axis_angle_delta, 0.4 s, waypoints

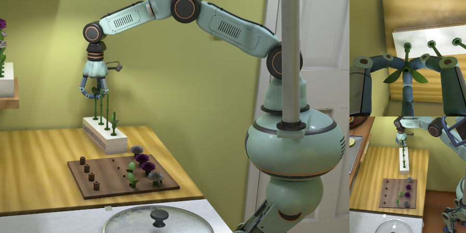R 645 85 140, 0 -3 -100, -20 98 -3, 9, tips 0 -15 131, 10 5 131, -10 6 131. Base. Camera -255 1771 661, 31 -90 -29, -94 -34 6

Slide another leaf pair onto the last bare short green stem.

position: 0.0 -0.1 -0.8; rotation: 0.12 0.99 -0.13 0.3; gripper: 0.0; thumb: 0.0 0.8 -0.5; index: -1.3 -0.7 -0.9; middle: 1.2 -0.6 -0.7
base: 0.0 0.0 0.0
